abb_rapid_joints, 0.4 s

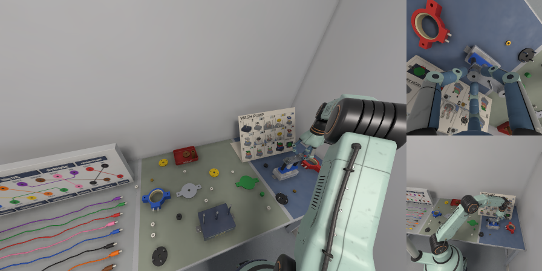R joints 53 38 75 6 63 -152, 352 -475 159, -1 0 -100, -10 99 0, 30, tips 0 -23 146, 20 11 147, -20 11 146. Torso joints 289. Base. Camera 52 183 700, 73 -24 -64, -32 -95 0
MoveAbsJ [53.0,38.3,74.6,5.9,63.4,-151.5], vmax, fine, tool0;
g_MoveTo 30.1;
Set_thumb [0.0,-23.3,146.1];
Set_index [19.6,11.2,146.6];
Set_middle [-20.3,11.4,146.4];
Set_torso [288.8];
Set_base [0.0,0.0,0.0];

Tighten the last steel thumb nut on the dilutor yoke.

MoveAbsJ [53.0,38.4,74.9,5.7,62.9,-168.3], vmax, fine, tool0;
Set_index [19.0,11.2,146.6];
Set_middle [-20.4,11.4,146.4];
Set_base [0.1,-0.1,0.0];
